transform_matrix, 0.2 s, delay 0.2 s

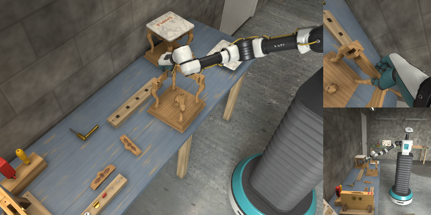R 349 -705 229, -31 -9 -95, 32 -95 -2, 22, tips 15 26 124, 21 65 125, 4 61 125, -13 59 122, -28 62 110. Base. Camera 1068 67 1268, -41 -46 -79, -75 66 0
matrix: 0.894 0.322 -0.312 0.349 0.311 -0.946 -0.087 -0.705 -0.324 -0.019 -0.946 0.229; gripper: 0.022; thumb: 0.015 0.026 0.124; index: 0.021 0.065 0.125; middle: 0.004 0.061 0.125; ring: -0.013 0.059 0.122; little: -0.028 0.062 0.110
base: 0.000 0.000 0.000

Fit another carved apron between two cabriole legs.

matrix: 0.893 0.322 -0.313 0.349 0.311 -0.946 -0.087 -0.705 -0.324 -0.019 -0.946 0.229; gripper: 0.034; thumb: 0.015 0.022 0.124; index: 0.021 0.071 0.125; middle: 0.004 0.071 0.125; ring: -0.013 0.071 0.122; little: -0.027 0.074 0.109
